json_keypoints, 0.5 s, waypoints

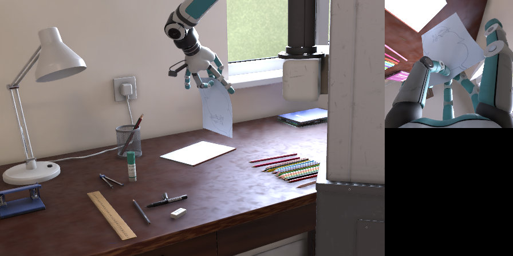R 543 538 231, 55 -27 -79, 72 -33 61, 0, tips 0 -10 134, 98 -32 141, 6 4 137, -5 4 137, -98 -32 141. Camera -1022 94 504, 92 31 -26, 31 -95 -4
{"arm": {"points": [477.3, 570.5, 326.1, 536.1, 540.9, 225.3, 550.4, 534.2, 237.5], "thumb": [0.0, -9.5, 133.8], "index": [97.8, -31.8, 140.6], "middle": [5.9, 3.7, 137.3], "ring": [-5.3, 3.5, 136.9], "little": [-97.8, -31.8, 140.6]}}

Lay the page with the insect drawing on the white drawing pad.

{"arm": {"points": [373.0, 624.9, 198.4, 435.6, 587.1, 102.7, 449.6, 580.5, 116.6], "thumb": [0.0, -4.5, 130.0], "index": [97.5, -31.7, 140.8], "middle": [-0.6, -0.9, 132.0], "ring": [0.5, -1.0, 131.9], "little": [-97.4, -31.7, 140.8]}}
